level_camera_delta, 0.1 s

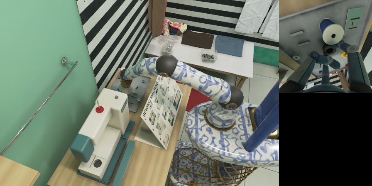R -100 1071 868, -10 97 22, -42 -24 87, 42, tips 0 29 103, 26 14 148, -25 15 148. Base. Camera 1102, 0 77 64, 100 1 0

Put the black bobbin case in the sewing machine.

R500462500501498506485t500500500i491499498m509499498 B500500500
